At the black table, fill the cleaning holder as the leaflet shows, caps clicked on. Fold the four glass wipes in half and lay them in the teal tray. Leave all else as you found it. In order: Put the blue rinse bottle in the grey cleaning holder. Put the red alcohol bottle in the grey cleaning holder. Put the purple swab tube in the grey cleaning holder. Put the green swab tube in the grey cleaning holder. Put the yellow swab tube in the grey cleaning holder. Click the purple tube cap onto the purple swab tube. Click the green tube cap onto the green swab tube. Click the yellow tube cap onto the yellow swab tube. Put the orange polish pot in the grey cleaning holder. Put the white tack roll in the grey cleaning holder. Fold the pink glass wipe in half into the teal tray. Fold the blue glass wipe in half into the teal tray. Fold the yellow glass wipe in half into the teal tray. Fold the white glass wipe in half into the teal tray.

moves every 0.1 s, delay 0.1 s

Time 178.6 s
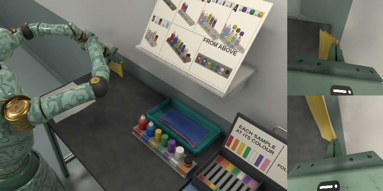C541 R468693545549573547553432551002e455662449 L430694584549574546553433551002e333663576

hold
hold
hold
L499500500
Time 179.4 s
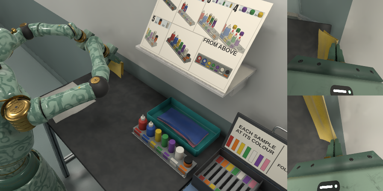C541 R468693545549573547553432551002e455662449 L430694584549574546553433551002e333663576

hold
hold
B500499500
B500494500
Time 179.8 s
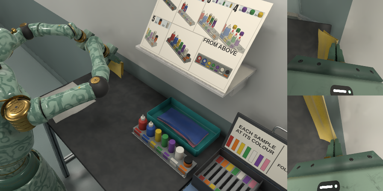C541 R468693545549573547553432551002e455662449 L430694584549574546553433551002e333663576

B500487500
B500479500
B500472500
B500466500
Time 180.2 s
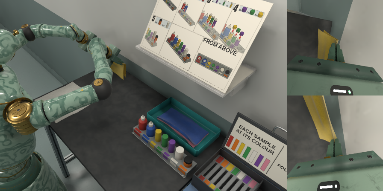C541 R474693539549573547553432551002e461662443 L436694578549574546553433551002e339663570

B500460500
B500455500
B499449500
B499444500
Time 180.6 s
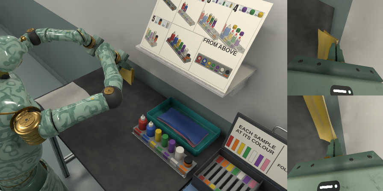C541 R487693525549573547553432551002e475662428 L450694563549574546553433551002e353663555

B500441499
B500438499
B500435500
B500433500
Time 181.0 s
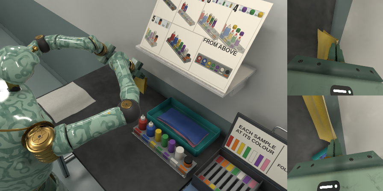C541 R507693504549573547553432551002e494662408 L469694543549574546553433551002e372663535

B499431500
B499431500
B500431500
B500434500
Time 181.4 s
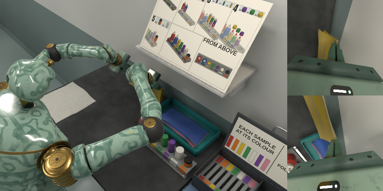C541 R525693485549573547553432551002e509662391 L488694523549574546553433551002e388663518

B500435500
B500437499
B499442499
B499445500
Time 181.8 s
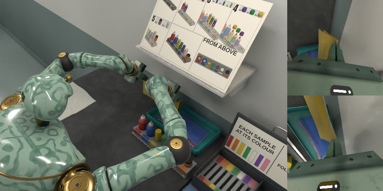C541 R545693464550573547553432550002e529662370 L508694503549574546554433551002e408663498

B500450500
R499499500 B500455500
B500460500
B500466500
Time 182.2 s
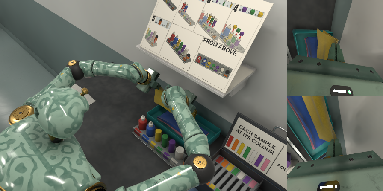C541 R561693447549573547553432551002e548662351 L524694486549574546554433551002e427663478

B500474500
B500480500
B500487500
B500494500
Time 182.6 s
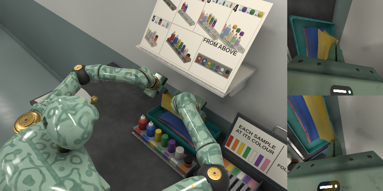C541 R567693440549573547553432551002e554662345 L530694479549574546554433551002e432663472

hold
hold
hold
hold
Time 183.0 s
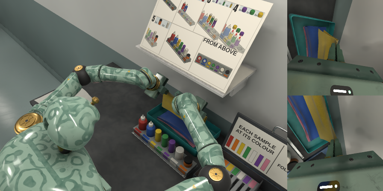C541 R568693440550573547553432551002e555662344 L530694479549574546554433551002e433663471

hold
hold
hold
hold
hold
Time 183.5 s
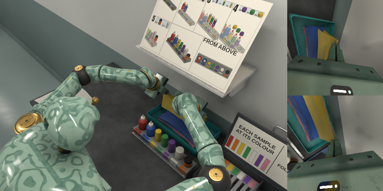C541 R568693440550573547553432551002e555662344 L530694479549574546554433551002e433663471

R501499501 L501499501
R503500503 L503500503
R506501505 L506501505
R508501508500500500500 L509501508500500500500
R510502510500500501500 L511501511
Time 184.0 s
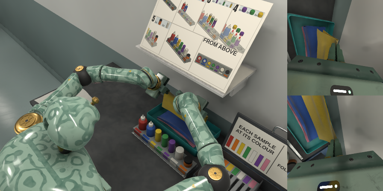C541 R569694441550573547553432551002e554662345 L532694480549574546554433551002e435664471

R512502511 L512501512499500500500
R513503512499500501500 L513502512499499501500
R513503512 L513503511
R512505511499499501500 L512505511500500501500
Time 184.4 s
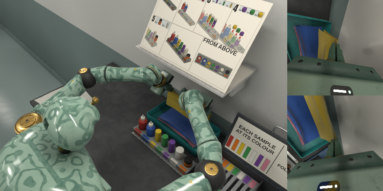C541 R576695447548575545555434552002e551664352 L538696486547576545555435553002e441665467

R511508510499499502500 L511507511499500502500
R509512508498500502500 L509510509498500502500
R507514506497500503500 L507514507497500503500
R504515504496500504500 L505515504497500503500
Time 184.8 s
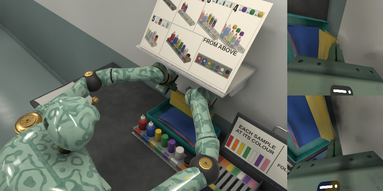C541 R580700452545578543556438554002e548666357 L543700491545579542557438554002e447668464

R501516501496500504500 L502516501497500504500
R495515496497500504500 L495515496496500504500
R490512491497500504500 L490513491496500504500
R488510488496500504500 L488511489496500504500
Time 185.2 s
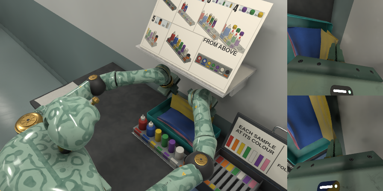C541 R580707452541583539560444557002e547668359 L543707491541583538560444557002e449670462

R487511488495500504500 L487511488496500505500
R488512488495500505500 L487512489496500505500
R488512489495500505500 L488513489495500505500
R488513489495500505500 L488513489495500506500
